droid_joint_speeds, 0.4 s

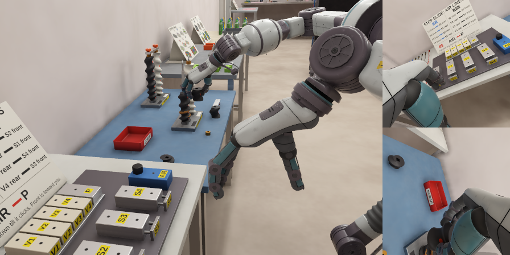R joints 60 89 -42 119 44 -53 19, 648 -554 216, 15 -48 -87, 95 31 0, 37, tips 22 27 153, 33 83 154, 9 87 155. L joints 76 87 -38 139 66 -75 54, 543 346 329, 0 0 -100, -100 0 0, 119, tips 22 14 152, 30 -130 154, 6 -130 154. Torso joints 423. Base. Camera 650 850 664, 2 -92 -40, -100 0 -4

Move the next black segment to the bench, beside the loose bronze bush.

[0.01, -0.16, -0.44, 0.05, -0.59, 0.05, 0.46, 0.81, 0.000, 0.000, 0.000, 0.000, 0.000, 0.000, 0.000, 0.000, 0.000, 0.01, 0.00, 0.01, 0.00, 0.02, -0.01, 0.00, 0.00, 0.000, 0.000, 0.000, 0.000, 0.000, 0.000, 0.000, 0.000, 0.000, -0.006, 0.000, 0.000, 0.000]
